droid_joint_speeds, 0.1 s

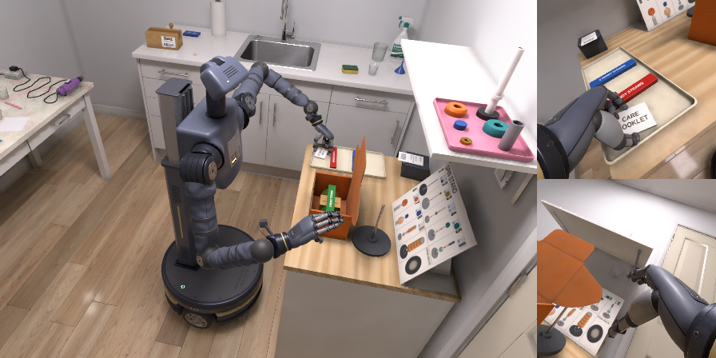R joints 10 18 28 120 88 -51 -44, 532 -290 234, 80 49 -34, 29 18 94, 96, tips 15 -12 123, 21 106 124, 4 106 125, -13 107 122, -28 104 102. L joints 39 99 -63 108 114 -27 -7, 435 434 19, -2 -31 -95, -99 10 -1, 34, tips 16 -12 124, 15 -78 125, 7 -44 70, -10 -40 62, -21 -39 56. Torso joints 558. Base. Camera 509 -1111 1079, -17 75 -64, 96 26 6

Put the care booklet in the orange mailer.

[0.00, 0.00, 0.00, 0.00, 0.00, 0.00, 0.00, 0.00, 0.000, 0.000, 0.000, 0.000, 0.000, 0.000, 0.000, 0.000, 0.000, 0.000, 0.000, 0.000, 0.000, 0.000, 0.000, 0.00, 0.00, 0.00, 0.00, 0.00, 0.00, 0.00, 0.80, 0.000, 0.000, 0.000, 0.000, 0.000, 0.000, 0.000, 0.000, 0.000, 0.000, 0.000, 0.000, 0.000, 0.000, 0.000, 0.000, 0.000, 0.000, 0.00]
